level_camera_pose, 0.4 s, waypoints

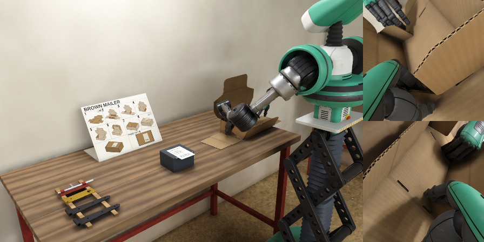R 466 672 1869, -17 95 26, -74 5 -67, 96, tips 15 -13 123, 21 105 124, 4 108 125, -13 107 122, -28 103 103. L 247 691 1699, -22 95 22, -69 1 -72, 0, tips 18 -35 124, 21 -47 125, 5 -50 123, -12 -51 120, -27 -49 109. Base. Camera 1559, -1 34 94, 100 3 0
R616668717483595526426505433096t500500500i500500500m500500500r500500500l500500500 L562673675478595522431501428000t500500500i500500500m500500500r500500500l500500500 B500500500

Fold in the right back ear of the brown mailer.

R605669715478592532425505434096i500501500m499499500r500501500l500502500 L561678674479595521430500428000t499484495i498508497m500501500l500501500
